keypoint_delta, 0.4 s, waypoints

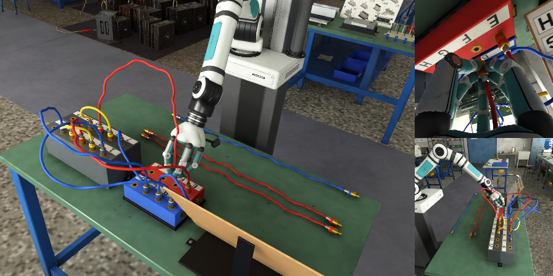R -52 682 803, -33 82 -46, -38 -56 -73, 15, tips 0 -20 144, 15 -5 147, 9 10 145, -9 10 145, -14 -5 147. Base. Camera 798, 4 57 82, 100 -6 0

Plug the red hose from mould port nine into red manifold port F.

R497514496499495496510514517t500506498i483505490m492490493r509490493l517506490 B500500500
